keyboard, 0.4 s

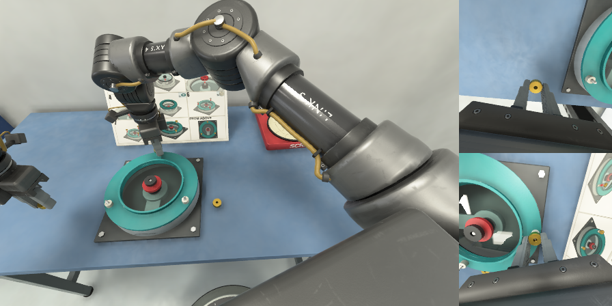R -223 444 419, 0 100 0, -36 0 93, 22. L -445 423 220, 0 100 0, 100 0 -6, 24. Base. Camera 527, 0 74 67, 100 0 0

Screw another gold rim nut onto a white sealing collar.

R> a1 s2 e48 x22 L> x24
